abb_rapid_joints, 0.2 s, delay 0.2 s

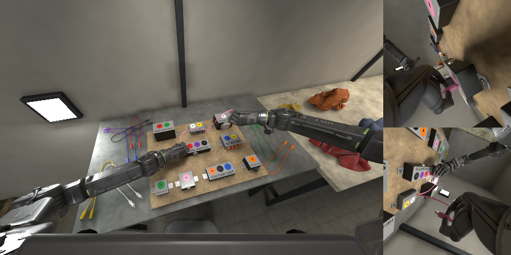R joints 81 64 -105 96 1 36 -4, 553 -184 198, 80 49 -35, -50 86 7, 1, tips 15 29 91, 16 48 92, 5 38 53, -9 36 47, -18 35 42. L joints 27 46 -68 112 -14 -15 -20, 479 47 64, 92 -16 -36, 17 98 2, 0, tips 13 -30 91, 15 -49 92, 5 -37 53, -9 -36 47, -18 -35 42. Torso joints 819. Base. Head 0 50. Camera 129 -1 620, 64 0 -77, 0 -100 0
T_ROB_R: MoveAbsJ [80.8,64.4,-104.9,95.9,1.3,35.5,-4.0], vmax, fine, tool0;
T_ROB_R: g_MoveTo 0.8;
T_ROB_R: Set_thumb [14.9,29.4,90.6];
T_ROB_R: Set_index [15.5,47.7,91.9];
T_ROB_R: Set_middle [5.3,37.9,52.6];
T_ROB_R: Set_ring [-8.8,36.2,46.7];
T_ROB_R: Set_little [-18.4,35.2,42.5];
T_ROB_L: MoveAbsJ [26.7,45.5,-67.9,111.9,-13.5,-15.0,-19.7], vmax, fine, tool0;
T_ROB_L: g_MoveTo 0.3;
T_ROB_L: Set_thumb [13.2,-30.3,90.7];
T_ROB_L: Set_index [15.1,-49.0,92.0];
T_ROB_L: Set_middle [5.3,-37.4,53.0];
T_ROB_L: Set_ring [-8.8,-36.0,47.1];
T_ROB_L: Set_little [-18.4,-35.4,42.4];
Set_torso [818.7];
Set_base [0.0,0.0,0.0];
Set_head [0.1,50.0];

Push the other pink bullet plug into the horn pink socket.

T_ROB_R: MoveAbsJ [80.9,64.3,-105.0,95.7,1.3,35.6,-3.9], vmax, fine, tool0;
T_ROB_R: g_MoveTo 0.0;
T_ROB_R: Set_thumb [15.9,42.4,83.6];
T_ROB_R: Set_index [18.3,33.6,82.8];
T_ROB_R: Set_ring [-8.9,36.4,46.4];
T_ROB_R: Set_little [-17.9,34.4,43.2];
T_ROB_L: MoveAbsJ [25.7,45.0,-67.3,110.4,-14.3,-13.8,-19.6], vmax, fine, tool0;
T_ROB_L: g_MoveTo 0.0;
T_ROB_L: Set_thumb [19.9,-55.9,70.5];
T_ROB_L: Set_index [21.5,-25.0,72.0];
T_ROB_L: Set_middle [5.2,-37.4,53.1];
T_ROB_L: Set_ring [-9.0,-36.2,47.0];
T_ROB_L: Set_little [-18.1,-35.5,42.3];
Set_head [-0.1,50.1];
